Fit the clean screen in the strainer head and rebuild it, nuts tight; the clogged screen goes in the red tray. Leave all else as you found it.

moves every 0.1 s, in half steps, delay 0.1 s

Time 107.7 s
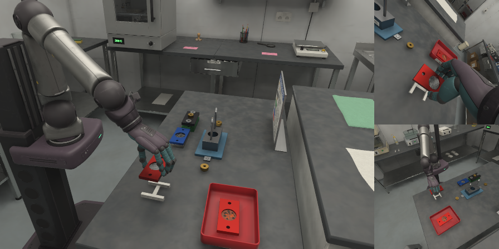C529 R481613402498600494598500478050t516514624i520580625m504579625r488578622l473585610e389527457

R563422591
R575448606
R582470615
R586480618
R586484620
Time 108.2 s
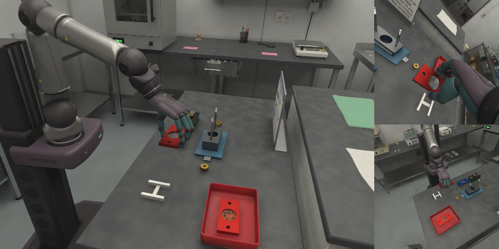C529 R494602421498600494598501478050t516514624i520579625m504579625r488578622l473585610e390526462

R586484620500500498500
R586484620
R586484620t499537489e556512484
R584484617
R582484615
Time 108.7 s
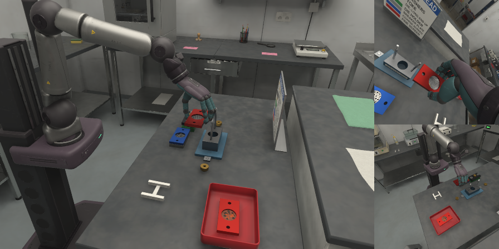C529 R512599445498600494598500478050t515514624i520579625m504579625r488578622l473585610e398528460

R574490604
R561496589
R543510565
R526524539
R512528519
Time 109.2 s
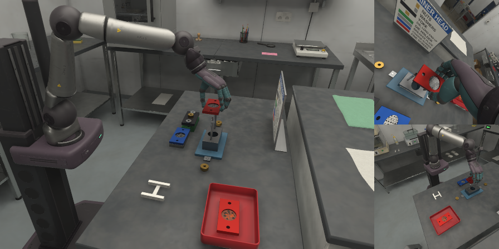C529 R526599464498600494598500478050t514514624i520579625m504579625r488578622l473585610e411531460

R503520506
R500510502
hold
hold
hold
